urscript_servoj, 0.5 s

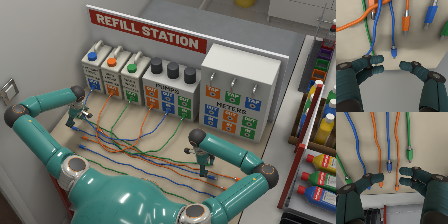R joints 89 52 -68 116 76 -100 76, 437 -143 69, 9 -19 -98, 99 11 7, 29, tips 0 -24 129, 12 23 131, -12 22 130. L joints 91 100 -91 103 84 -71 20, 434 529 72, 3 26 -97, -99 11 0, 29, tips 0 24 129, 12 -23 130, -12 -23 130. Torso joints 438. Base. Camera -492 -436 1623, 57 29 -77, 42 -91 -3
servoj([1.5536, 0.9073, -1.1929, 2.0207, 1.3204, -1.7453, 1.3251]) # right
rq_move(197) # right
set_thumb([0.000, -0.024, 0.129]) # right
set_index([0.012, 0.023, 0.131]) # right
set_middle([-0.012, 0.022, 0.130]) # right
servoj([1.5950, 1.7459, -1.5904, 1.7932, 1.4736, -1.2465, 0.3470]) # left
rq_move(196) # left
set_thumb([0.000, 0.024, 0.129]) # left
set_index([0.012, -0.023, 0.130]) # left
set_middle([-0.012, -0.023, 0.130]) # left
set_torso([0.438])
set_base([0.000, 0.000, 0.0000])

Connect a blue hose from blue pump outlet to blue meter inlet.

servoj([1.5141, 0.9226, -1.2061, 2.0135, 1.3080, -1.7471, 1.3966]) # right
set_index([0.012, 0.022, 0.131]) # right
servoj([1.5430, 1.7696, -1.6046, 1.7695, 1.4858, -1.1525, 0.4090]) # left
set_thumb([0.000, 0.024, 0.130]) # left
set_index([0.012, -0.023, 0.131]) # left
